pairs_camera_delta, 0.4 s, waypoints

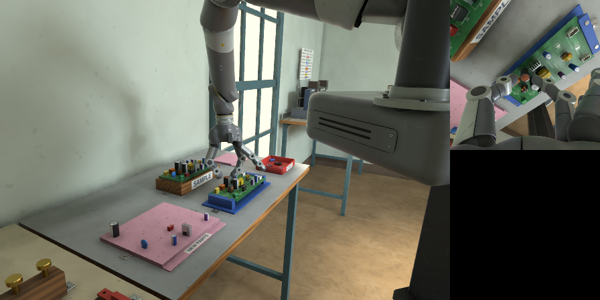R 5 78 1023, 3 96 28, 97 -10 24, 27, tips 0 -26 175, 30 124 157, 0 24 178, -30 124 157. Base. Camera 419, 1 -96 -26

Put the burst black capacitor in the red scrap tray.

position x=+0 y=+12 z=+4 grip=+1 thumb thumb_x=+0 thumb_y=-1 thumb_z=+0 index index_x=+0 index_y=+0 index_z=+0 middle middle_x=+0 middle_y=+1 middle_z=+0 ring ring_x=+0 ring_y=+0 ring_z=+0 | base forward=+0 left=+0 turn_left=+0.0
